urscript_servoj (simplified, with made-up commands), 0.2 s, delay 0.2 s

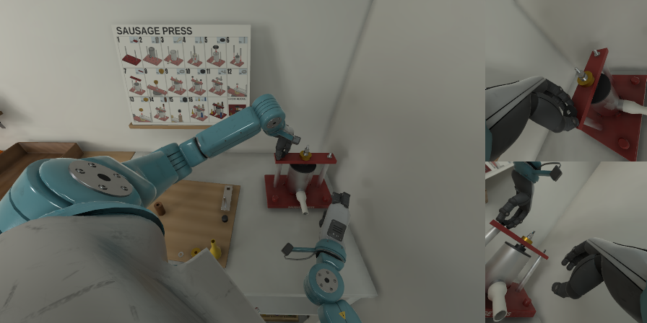R joints 24 -3 -63 81 -76 -44 98, 497 129 157, 77 34 -54, 55 6 83, 40, tips 15 19 124, 21 74 125, 4 74 125. L joints 39 44 -25 101 32 -84 37, 539 350 196, 0 0 -100, -97 -23 0, 23, tips 16 -27 125, 25 -64 126, 6 -65 126. Torso joints 424. Base. Head 47 42. Camera 91 61 627, 50 54 -67, 74 -68 0
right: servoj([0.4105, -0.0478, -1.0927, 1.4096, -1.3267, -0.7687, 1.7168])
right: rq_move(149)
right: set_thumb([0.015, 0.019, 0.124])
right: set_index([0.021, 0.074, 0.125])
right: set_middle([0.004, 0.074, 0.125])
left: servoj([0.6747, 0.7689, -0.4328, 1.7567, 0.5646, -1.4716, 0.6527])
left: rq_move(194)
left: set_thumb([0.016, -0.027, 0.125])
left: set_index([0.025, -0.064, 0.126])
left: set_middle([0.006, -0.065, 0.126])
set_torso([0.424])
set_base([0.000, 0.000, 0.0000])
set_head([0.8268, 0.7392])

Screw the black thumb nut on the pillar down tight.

right: servoj([0.4117, -0.0483, -1.0923, 1.4071, -1.3264, -0.7678, 1.7182])
right: rq_move(148)
left: servoj([0.6705, 0.8256, -0.4169, 1.7073, 0.7709, -1.3381, 0.3555])
left: rq_move(240)
left: set_thumb([0.018, -0.054, 0.115])
left: set_index([0.022, -0.054, 0.122])
left: set_middle([0.006, -0.056, 0.120])
set_base([0.000, 0.000, -0.0002])
